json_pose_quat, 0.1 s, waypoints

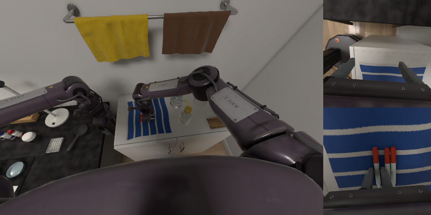R 474 50 365, 0 0 -100, 100 5 0, 18. L 417 261 472, 0 0 -100, 100 0 0, 110. Base. Camera 126 -6 1044, 53 -6 -84, -11 -99 0
{"right": {"position": [0.474, 0.050, 0.365], "rotation": [0.000, 0.689, 0.725, 0.001], "gripper": 0.018}, "left": {"position": [0.417, 0.261, 0.472], "rotation": [0.000, 0.709, 0.706, -0.002], "gripper": 0.110}, "base": [0.000, 0.000, 0.000]}

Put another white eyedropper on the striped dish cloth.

{"right": {"position": [0.474, 0.049, 0.388], "rotation": [0.001, 0.689, 0.725, 0.002]}, "left": {"rotation": [0.002, 0.708, 0.706, 0.000]}}
